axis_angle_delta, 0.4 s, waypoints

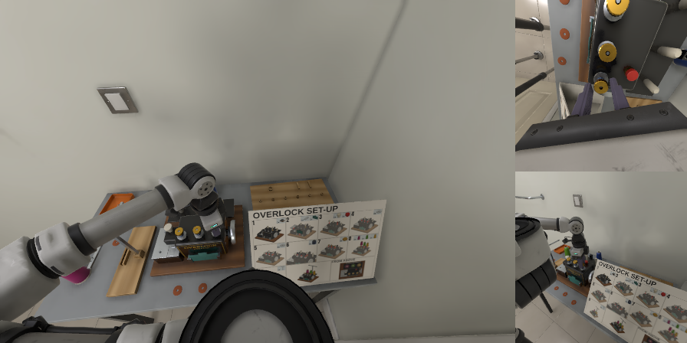R 516 132 188, 0 0 -100, 89 46 0, 32. Base. Camera 250 -1 716, 69 -1 -72, -1 -100 0

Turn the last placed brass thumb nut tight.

position: 0.0 0.0 0.0; rotation: -0.01 0.00 1.00 56.3
